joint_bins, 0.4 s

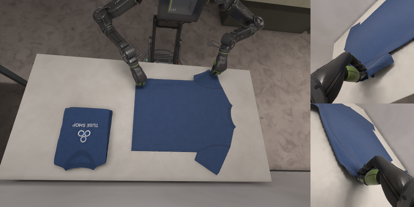R joints 52 57 -59 103 68 -55 5, 507 -227 850, 0 1 -100, 81 59 1, 0, tips 15 38 126, 22 52 126, 4 53 127, -12 48 122, -28 49 110. L joints 43 66 -48 131 44 -79 56, 426 257 894, -1 1 -100, -100 2 1, 0, tips 13 -41 124, 22 -50 126, 5 -52 125, -12 -47 122, -27 -49 109. Torso joints 387. Base. Camera 949 -217 1740, -31 9 -95, -1 100 10

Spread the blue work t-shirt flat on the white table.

128 128 128 128 127 128 129 0 128 128 128 128 128 128 128 128 128 128 128 128 128 128 128 129 128 128 128 129 127 128 1 128 128 128 128 128 128 128 128 128 128 128 128 128 128 128 128 128 128 128
